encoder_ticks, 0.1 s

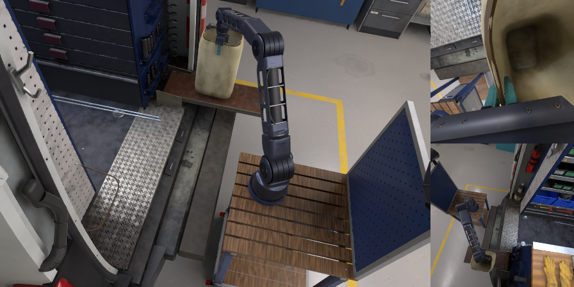R joints 62 35 2 77 3 74 -61, 555 -771 1104, 2 12 -99, 0 -99 -12, 10. Camera 372 756 2241, 5 -60 -80, -98 -19 9
2751,2444,2074,2923,2088,2885,1355,10

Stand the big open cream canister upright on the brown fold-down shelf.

2746,2437,2071,2933,2080,2866,1358,0
